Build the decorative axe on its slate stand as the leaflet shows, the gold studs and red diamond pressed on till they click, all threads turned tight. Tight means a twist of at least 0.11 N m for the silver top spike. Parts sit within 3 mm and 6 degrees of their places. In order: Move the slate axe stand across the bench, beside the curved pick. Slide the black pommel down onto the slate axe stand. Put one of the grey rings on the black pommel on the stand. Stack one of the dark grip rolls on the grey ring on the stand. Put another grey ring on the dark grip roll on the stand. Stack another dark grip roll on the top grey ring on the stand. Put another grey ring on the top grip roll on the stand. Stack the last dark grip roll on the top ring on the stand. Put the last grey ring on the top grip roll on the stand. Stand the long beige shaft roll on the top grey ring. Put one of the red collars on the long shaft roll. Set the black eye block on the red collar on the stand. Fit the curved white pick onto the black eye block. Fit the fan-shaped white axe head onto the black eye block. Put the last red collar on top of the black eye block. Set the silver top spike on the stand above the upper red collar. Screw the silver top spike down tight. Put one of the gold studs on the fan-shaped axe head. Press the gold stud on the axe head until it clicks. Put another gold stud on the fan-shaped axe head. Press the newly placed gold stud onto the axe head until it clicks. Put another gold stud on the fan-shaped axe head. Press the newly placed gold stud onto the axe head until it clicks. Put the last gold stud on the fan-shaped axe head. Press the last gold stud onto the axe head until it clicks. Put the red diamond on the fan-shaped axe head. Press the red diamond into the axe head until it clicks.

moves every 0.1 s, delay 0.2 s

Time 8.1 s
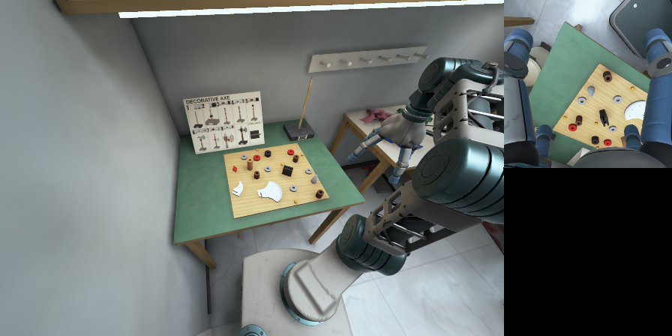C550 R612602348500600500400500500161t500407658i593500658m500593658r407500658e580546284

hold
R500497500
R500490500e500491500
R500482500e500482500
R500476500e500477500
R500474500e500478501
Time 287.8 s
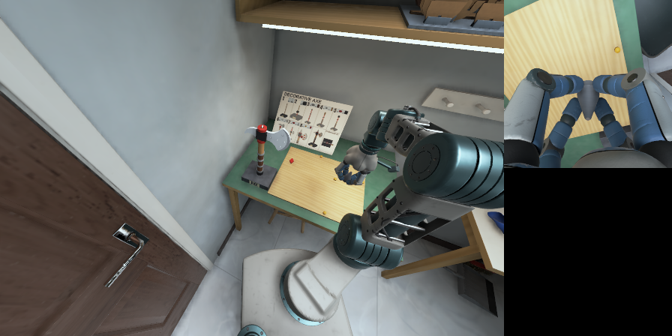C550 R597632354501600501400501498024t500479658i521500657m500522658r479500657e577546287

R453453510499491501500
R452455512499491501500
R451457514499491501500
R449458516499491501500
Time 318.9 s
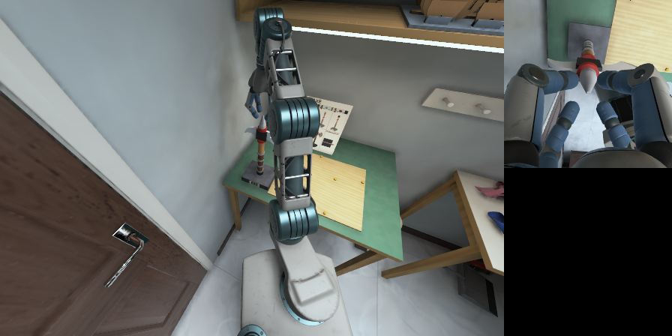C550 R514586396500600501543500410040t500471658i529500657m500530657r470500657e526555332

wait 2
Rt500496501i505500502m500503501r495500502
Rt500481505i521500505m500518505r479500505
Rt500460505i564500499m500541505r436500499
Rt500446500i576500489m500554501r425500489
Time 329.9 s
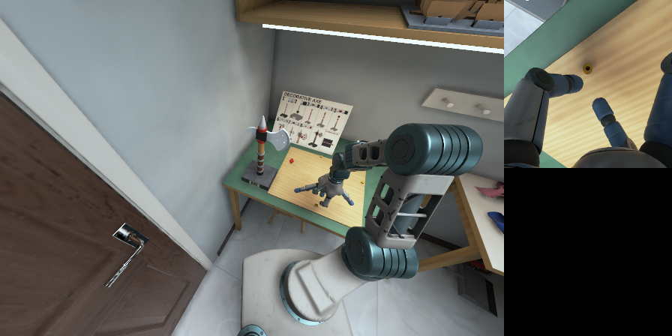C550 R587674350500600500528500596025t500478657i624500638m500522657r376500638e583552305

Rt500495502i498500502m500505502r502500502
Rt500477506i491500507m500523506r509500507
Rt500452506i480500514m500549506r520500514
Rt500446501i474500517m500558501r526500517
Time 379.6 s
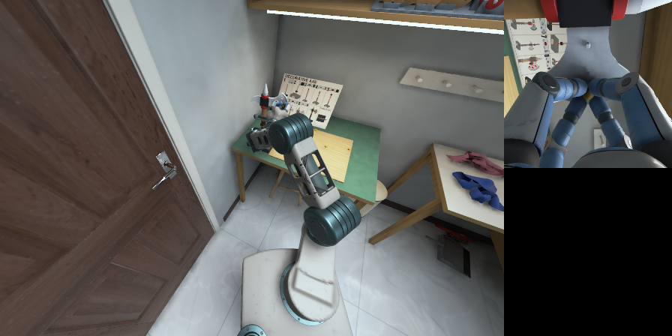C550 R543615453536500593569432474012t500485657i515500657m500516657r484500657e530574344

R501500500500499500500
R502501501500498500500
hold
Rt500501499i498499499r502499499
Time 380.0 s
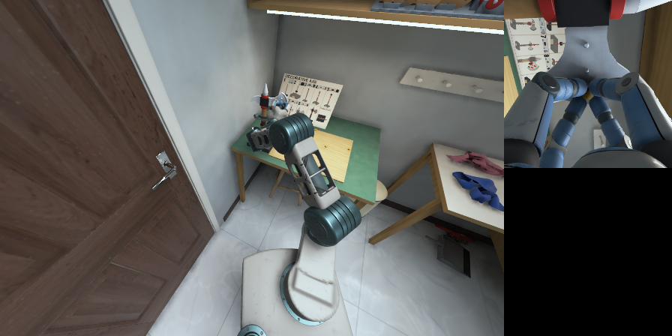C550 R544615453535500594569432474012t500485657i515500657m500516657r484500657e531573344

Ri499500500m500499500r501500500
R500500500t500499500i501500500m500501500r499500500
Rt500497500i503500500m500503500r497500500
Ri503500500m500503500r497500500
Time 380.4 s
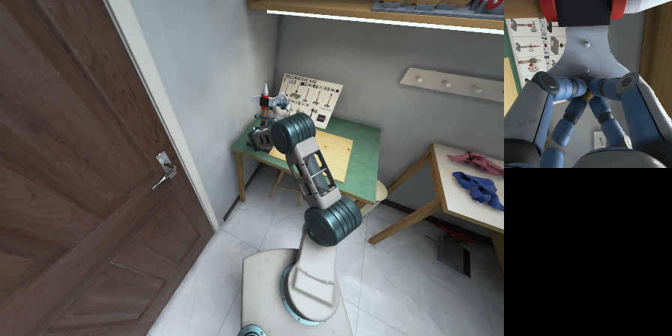C550 R544615453534500594569432475013t500485657i515500658m500516657r484500657e531573344

hold
Rt500499500r499500500
hold
hold
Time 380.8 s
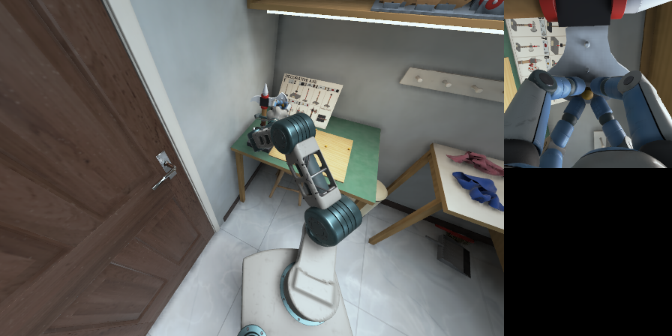C550 R544615453534500594569432475019t500481657i518500658m500519658r481500657e531573344

R499500498
R498500496
R497500491
R496500487i501500500
R496499486t500499500
R496499487i501500500
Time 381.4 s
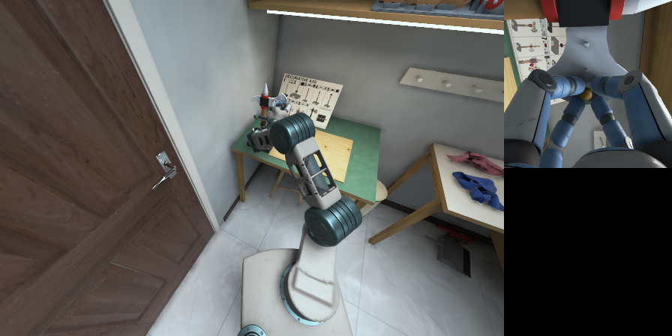C550 R543615450534500594569432475019t500481657i518500658m500519658r481500657e530572342

R498499492t500499501i501500500m500501500
hold
Rr499500501
Rr499500500
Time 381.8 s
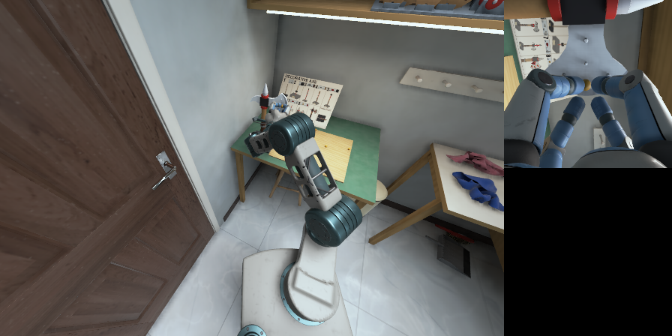C550 R541615446534500594569432475020t500480657i519500658m500520658r481500657e530571341

hold
Rt500496501i506500502m500504501r494500502
Rt500479506i530500507m500521506r468500507
Rt500455506i561500504m500547506r441500505
Rt500441501i591500484m500560501r419500490
Rt500448495i577500476m500556495r428500480
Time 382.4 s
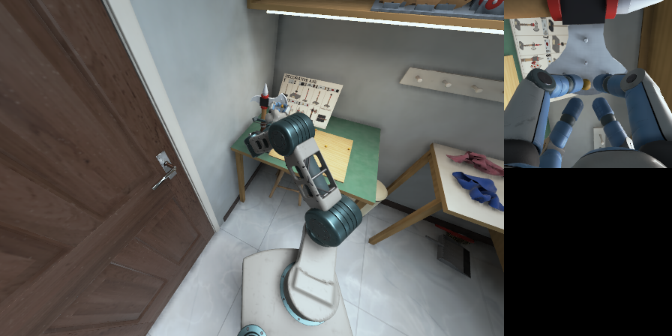C550 R541615446534500594569432475043t500468662i534500662m500530661r465500662e530571341

Rt500467493i549500476r449500476
Ri520500485
R500500500r487500489
Rt500499499i504500496m500502499
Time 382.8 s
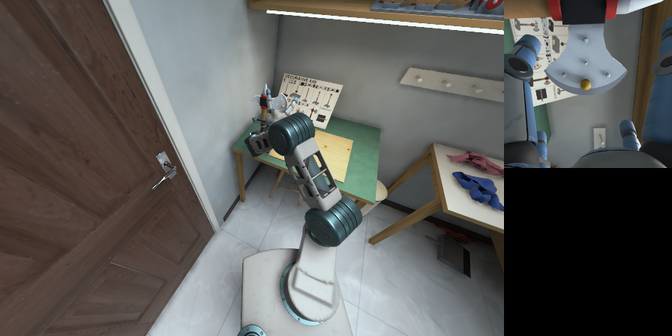C550 R541615446534500594569432475161t500409659i618500643m500590659r385500646e530571341

R500501503499496502500t500512499m500489499
R500501507497491506500t500512500
R503501511496485510500t500511499m500490499
R506502514495479514500t500511500m500490499
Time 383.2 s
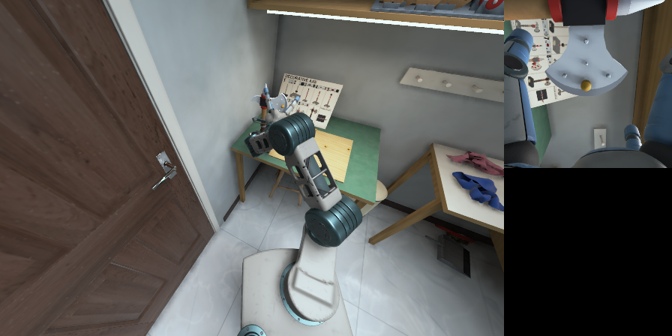C550 R541615447531502595571433478157t500413658i623500639m500588658r377500638e533569340

R509502514494475516500t500512500m500489500
R512499511494474517500t500513500m500488500
R514497507495474517500t500512500m500488500
R516496504495474518500t500512500m500488500
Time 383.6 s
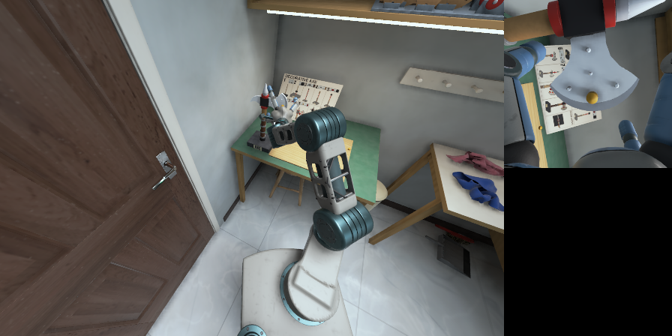C550 R543617453502512599585448505129t500428658i624500638m500575658r376500638e555563335

R519496500495474518500t500512500m500488500
R522496497495474518500t500512500m500488500
R525496493495475518500t500512500m500488500
R528497491495477518500t500512500m500488500
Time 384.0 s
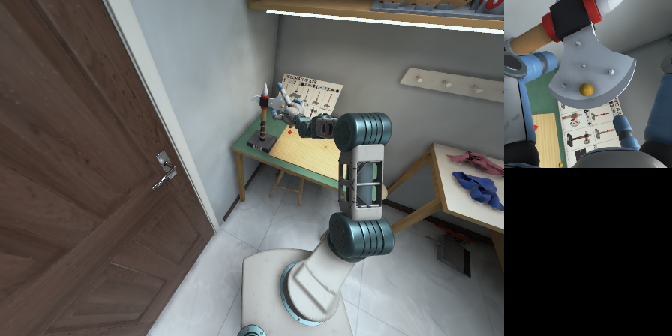C550 R549616454466515593589472537100t500442657i624500638m500561658r376500638e580569336

R526498489495480515500t500512500m500488500
R521499490495484511500t500512500m500488500
R512499492497490507500t500512500m500488500
R505499496499495503500t500505500m500487500
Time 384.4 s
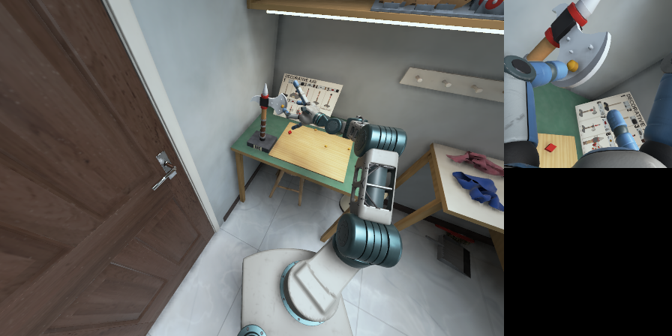C550 R558615450438510578578495562072t500457658i624500638m500548658r376500638e597583341

R501499499500498501500t500502500m500497500
R500500500t500504499i499500501m500495499r501500501
Rt500503500i500500499m500496500r499500500
Rt500503499i499500501m500494498r500500501
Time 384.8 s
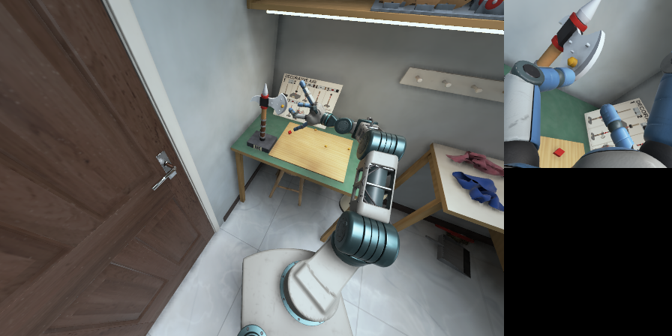C550 R561615449433509573574500568053t500465658i624500638m500537658r376500638e599586342

R499500500t500503499i497500503m500492498r503500503
R494501500500499500500t500499500i501500499m500499500r501500500
R488501501500498500500t500499501r499500499
R481501504501495500500r498500498
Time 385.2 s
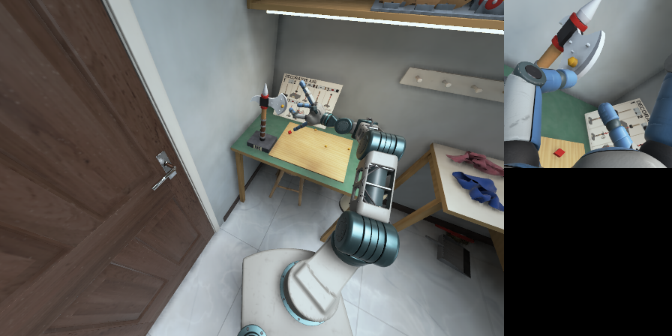C550 R560615449433509573574500568042t500469656i622500640m500530656r377500639e599586342

R478501507501494500500
R477501508500493500500
R478500505500494500500
R482501501500495500500
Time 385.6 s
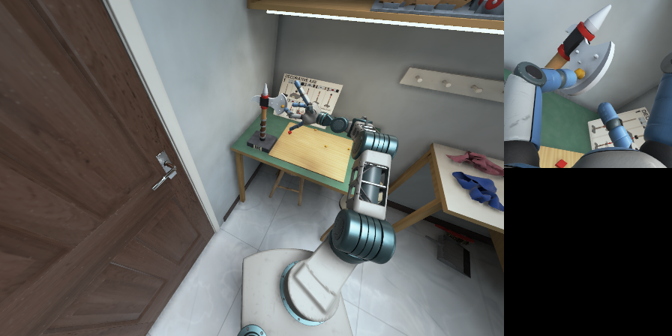C550 R552615451428508569569500573046t500468658i624500638m500532657r376500638e595590347

R486501499500497500500
R492500499
hold
hold
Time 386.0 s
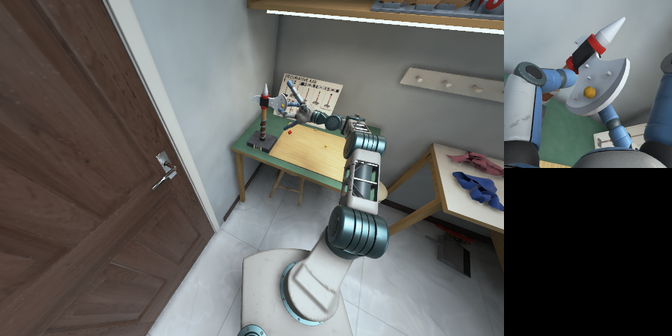C550 R545616451423509564564500577046t500468658i624500638m500532657r376500638e593592350

Rt500506500m500495500
Rt500512500m500489500
Rt500513500m500489500
Rt500513500m500488500
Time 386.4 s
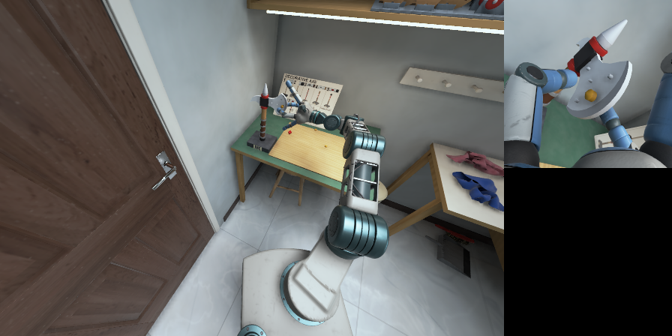C550 R545616451423509564564500577037t500473658i624500638m500528657r376500638e593592350

Rt500506500m500489500
Rt500501500m500499500
Rt500507496i499500501m500490495r502500502
Rt500516491i496500504m500479487r505500505
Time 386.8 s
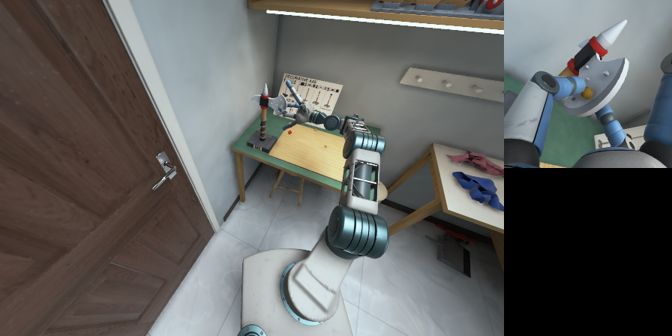C550 R545616451424509564564500577020t500481659i624500638m500520659r376500638e593592350

Rt500523486i493500506m500468478r507500506
Rt500525484i493500506m500464474r507500506
Rt500525484i493500506m500464474r507500505
Rt500524485i493500505r507500505
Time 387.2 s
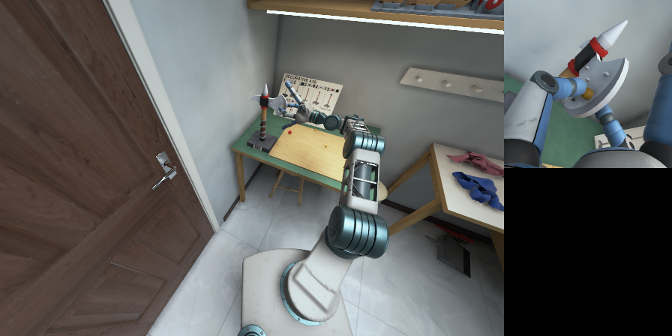C550 R545616451423509564564500577015t500484656i618500643m500518657r382500643e593592350

Ri493500505r507500505
Ri494500504r507500505
Ri493500505r507500505
Ri493500504r507500504
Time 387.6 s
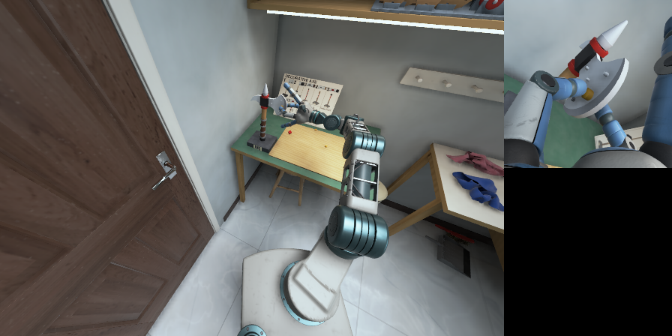C550 R545616451423509564564500577015t500485656i611500649m500518657r390500649e593592350

Ri495500503r505500503
Ri499500500
Ri498500501r503500502
Ri497500501m500464474
Ri496500502r502500501
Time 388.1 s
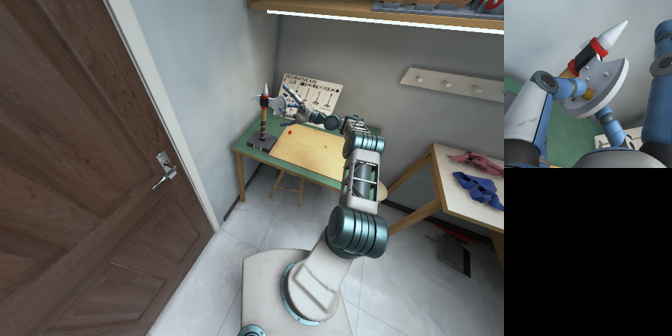C550 R545616451423509564564500577015t500485656i605500652m500518657r397500654e593592350

Ri496500502r500500499
Ri495500502r499500499
Rr501500500
Rr504500502
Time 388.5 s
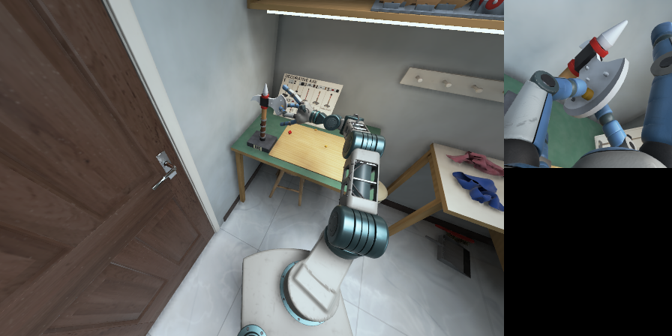C550 R545616451423509564564500577015t500485656i600500655m500518657r398500654e593592350

hold
Rt500523486
hold
hold
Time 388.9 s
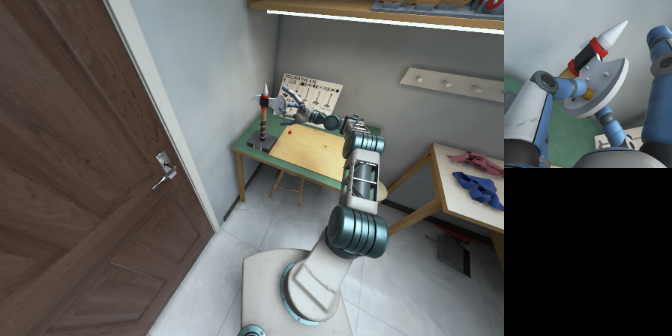C550 R545616451423509564564500577015t500484656i597500656m500518657r403500656e593592350

Rr501500500
hold
hold
hold
hold
hold
hold
hold
hold
Rm500464473
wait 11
Rm500463473
hold
hold
hold
hold
hold
hold
hold
hold
hold
Rt500523487
hold
hold
Rt500523486
hold
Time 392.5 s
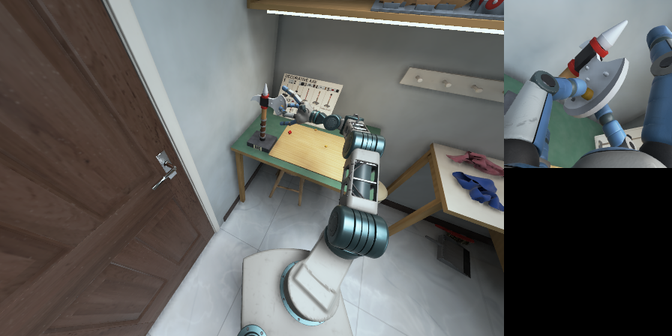C550 R545616451423509564564500577015t500484657i597500656m500518656r403500656e593592350

hold
hold
hold
hold
Rm500463472
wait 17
Rt500514492m500476485
Rt500502499m500496498
Rt500498500m500502500
Rt500497500m500504500
Rt500491500i505500498m500508500r495500498
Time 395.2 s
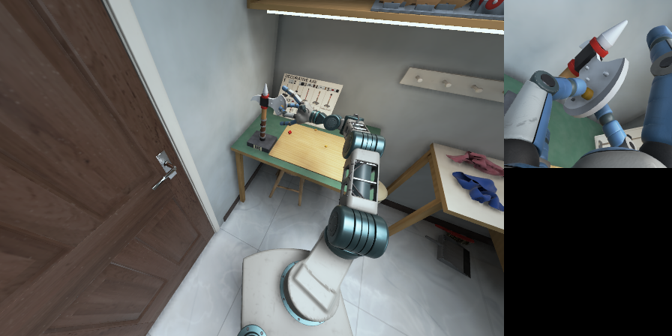C550 R545616451423509564564500577018t500483657i597500656m500519657r403500656e593592350

Rt500486500i514500492m500512500r484500491
Rt500489500i515500492m500508500r482500490
Rt500495500i515500491r483500489
Ri513500491m500501500r486500490
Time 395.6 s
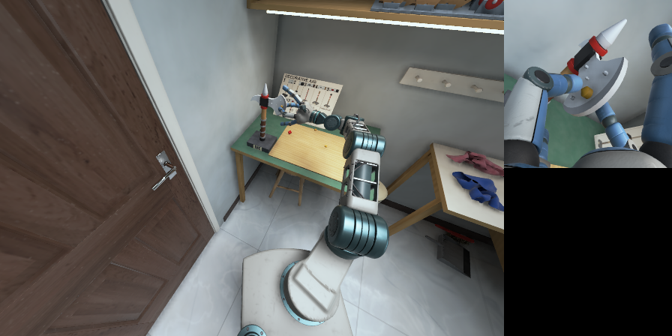C550 R545616451424509564564500577038t500472657i604500652m500528657r395500652e593592350

R499500500i512500491
R500500499r494500495
R503499498i505500495
R509499495r498500498
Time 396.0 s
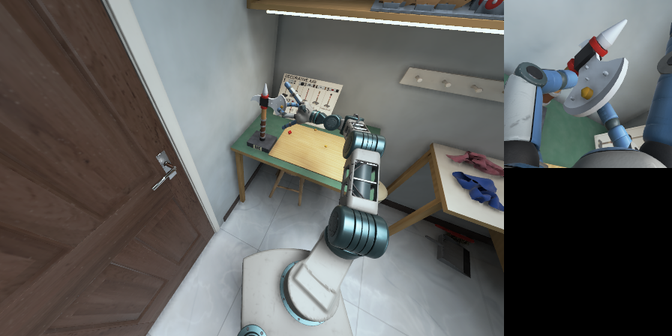C550 R545616451423509564564500577042t500470657i620500642m500530657r379500641e593592349

R517499491
R523501486500499498500t500504500i501500499m500496500e516501489
R527505481501499494500r499500499
R529510476502498487500
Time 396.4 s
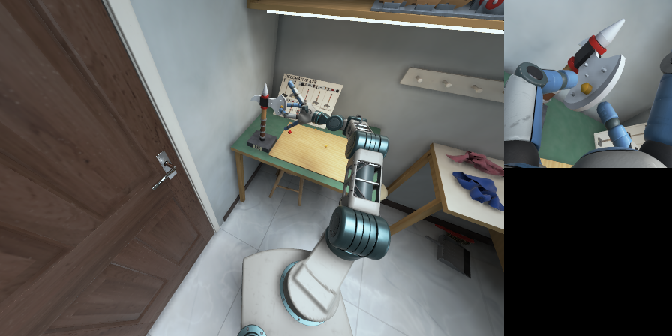C550 R550615448424509564564499577042t500470657i623500639m500530657r377500639e597591347

R528516472502496478500t500504500m500496500
R526522470503494472500t500504500m500496500
R526526468503492469500
R526527468502490468500t500501500
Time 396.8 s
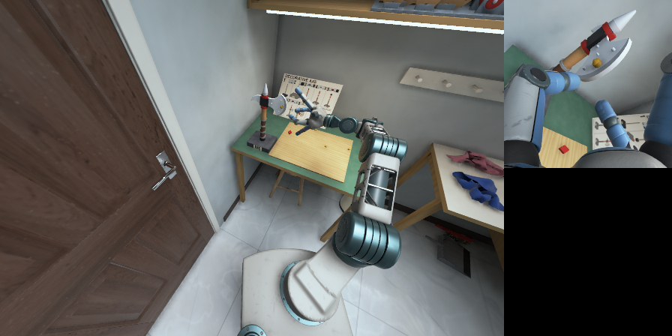C550 R562621438425525562559482579032t500475657i624500638m500526657r376500638e603585338

R525527468501488467500t500507497i498500502m500488495r502500502e503485478
R524527468500487468500t500501500i500500499m500498500r501500500
R525527468500485469500t500507497i498500502m500490495r502500502
R525527469499483470500t500498501i501500499m500502501r499500499
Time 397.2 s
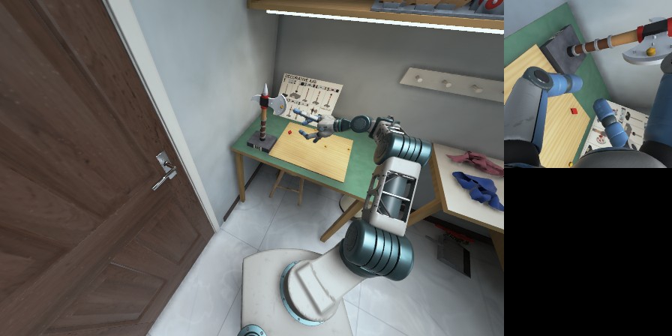C550 R572634424435555553532457584021t500480656i623500639m500519655r377500639e605578328

R524528469497482471500t500504498i498500502m500493497r502500501
R524528469496481471500t500497501i501500499m500504502r499500499
R525528469495479472500t500502499i499500501m500497499r502500502
R524528469494478474500t500496503i502500498m500507504r498500498
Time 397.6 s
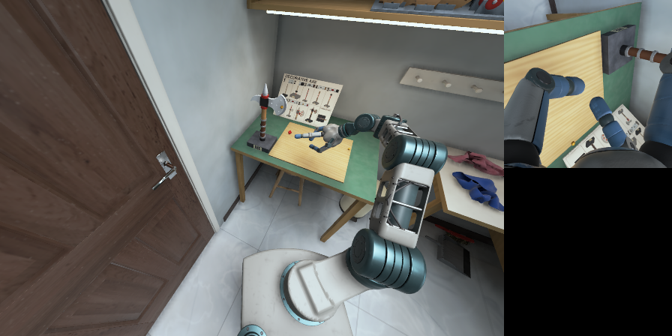C550 R584646410453580538491453588015t500482655i623500639m500515654r378500640e603575321

R524528470492478475500t500497502e488503493
R524528470491477476500e486506494
R523528471490477478500e485508497
R521526474489479480500
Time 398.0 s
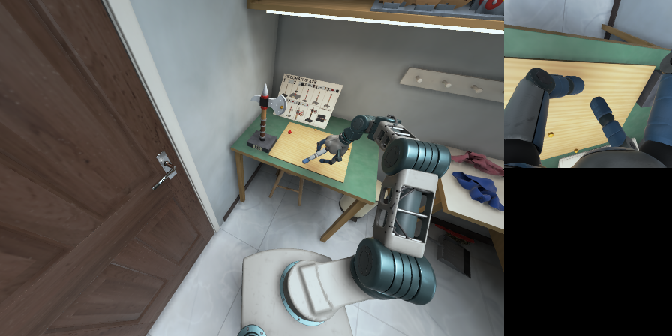C550 R595658397476595519449472581023t500479657i624500638m500520657r376500639e599575318

R516520480491484485500
R510513486494489490500
R505506494497495494500
R501502499
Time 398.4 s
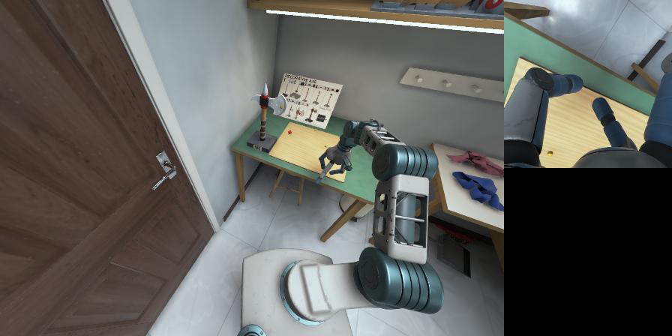C550 R603668386496600502424496565025t500478657i624500638m500522658r376500638e595577318

hold
hold
hold
hold
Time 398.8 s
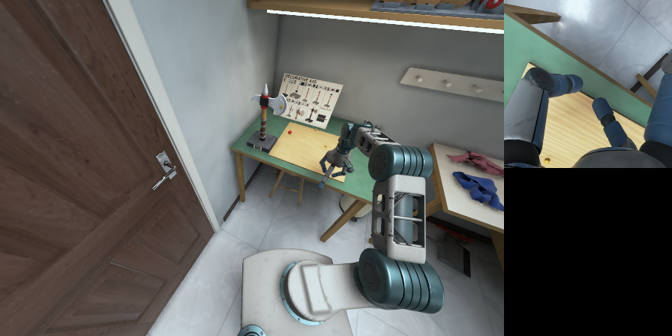C550 R604669385500600500423500563025t500478657i624500638m500522658r376500638e594577318

R500500501
R500500502
hold
hold
hold
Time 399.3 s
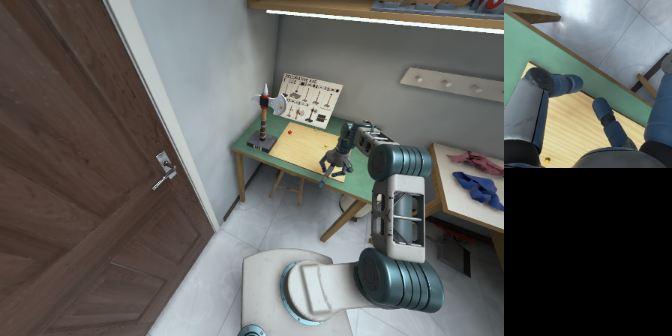C550 R604669385500600500423500563025t500478657i624500638m500522658r376500638e593577319

B501500500
B509500500
B521500498
B532500497
B542500496
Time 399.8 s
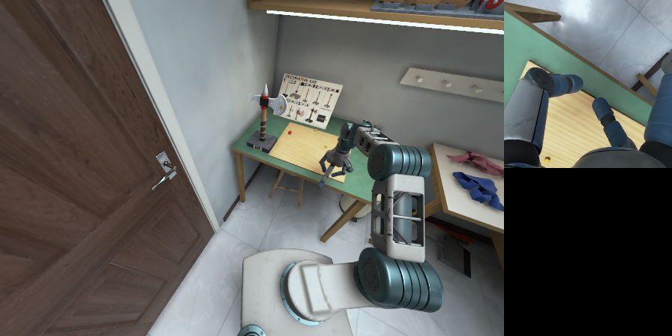C550 R604668386500600501423500564025t500478657i624500638m500522658r376500638e594577321

B551500495
B558500494
B562500494
B564499494
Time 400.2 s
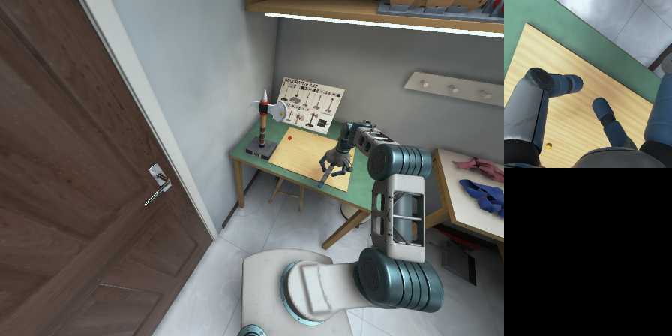C550 R604669385500600500423500564025t500478657i624500638m500522658r376500638e594577322

B563499493
B559500495
B554500497
B547500496
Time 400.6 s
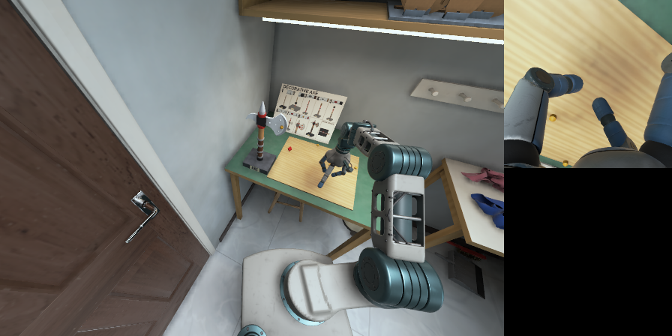C550 R604669385500600500423500564025t500478657i624500638m500522658r376500638e593577322

B537500496
B525500498
B514500499
hold
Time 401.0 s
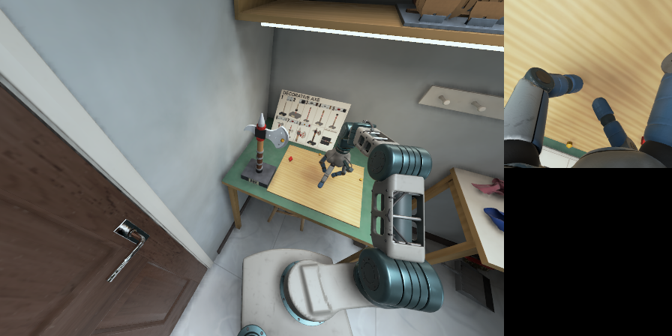C550 R604669385500600500423500564025t500478657i624500638m500522658r376500638e593577319

hold
hold
hold
hold
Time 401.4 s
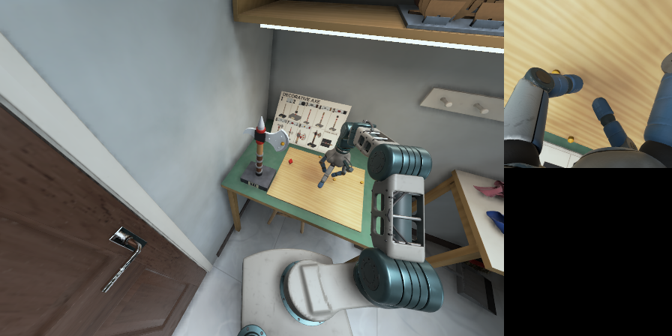C550 R604669385500600500423500564025t500478657i624500638m500522658r376500638e594577319

R509504501
R519508503500501500500
R526512505500502500500
R526512505
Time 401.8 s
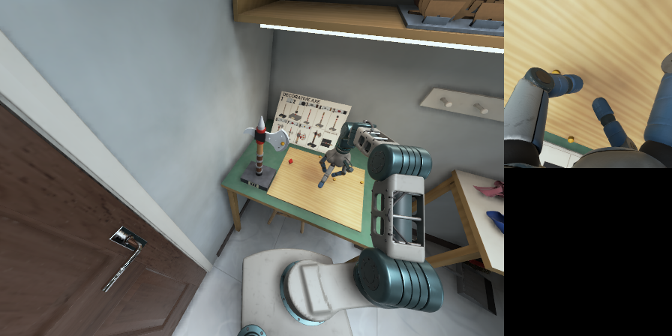C550 R607670386500600500423500564025t500478657i624500638m500522658r376500638e596579320

R522510504500501500500
R518508503
R510505501
hold
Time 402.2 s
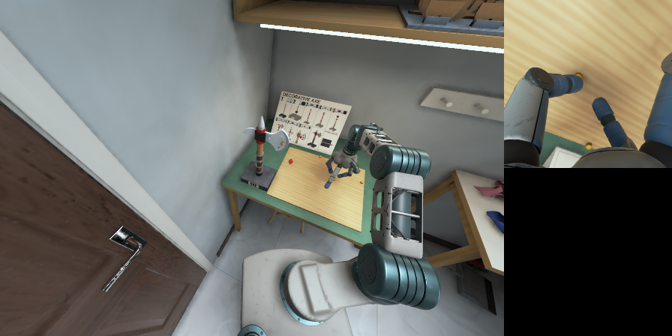C550 R616674387499600500424500565025t500478657i624500638m500522658r376500638e600583323

hold
hold
hold
hold
